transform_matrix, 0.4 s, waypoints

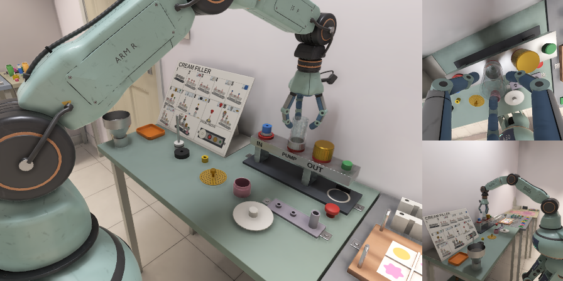R 538 -329 195, 0 -1 -100, -96 -27 0, 55, tips 0 -35 146, 31 17 147, -30 19 146. Base. Camera -219 -379 519, 81 35 -48, 40 -92 0
matrix: 0.272 -0.962 0.003 0.538 -0.962 -0.272 -0.006 -0.329 0.006 -0.001 -1.000 0.195; gripper: 0.055; thumb: 0.000 -0.035 0.146; index: 0.031 0.017 0.147; middle: -0.030 0.019 0.146
base: 0.000 0.000 0.000

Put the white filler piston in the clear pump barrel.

matrix: 0.497 -0.867 0.007 0.539 -0.867 -0.498 -0.006 -0.299 0.008 -0.003 -1.000 0.264; gripper: 0.032; thumb: 0.000 -0.023 0.147; index: 0.021 0.012 0.147; middle: -0.021 0.012 0.146
